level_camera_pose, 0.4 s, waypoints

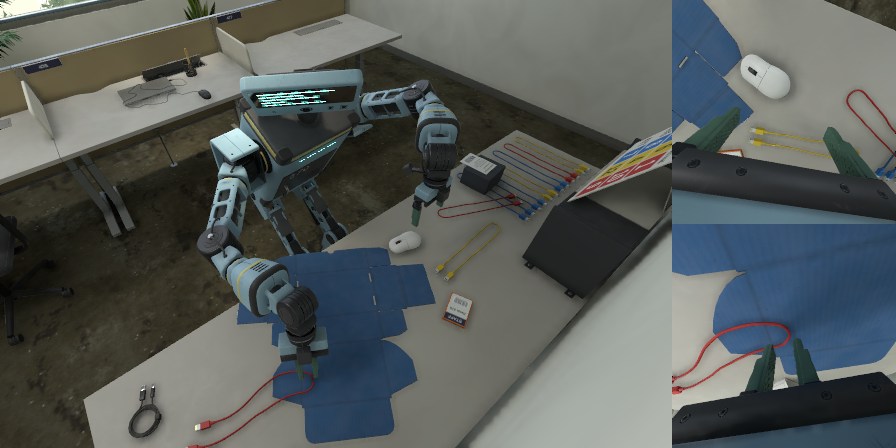R -101 867 284, 4 93 -37, 99 1 14, 24. L 254 760 720, 1 100 -1, 75 0 67, 110. Base. Camera 912, -3 74 67, 100 4 0
R475717321504593463599501514024 L564690430501600499575500567110 B500500500

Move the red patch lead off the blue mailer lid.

R475719320503596474599501514024
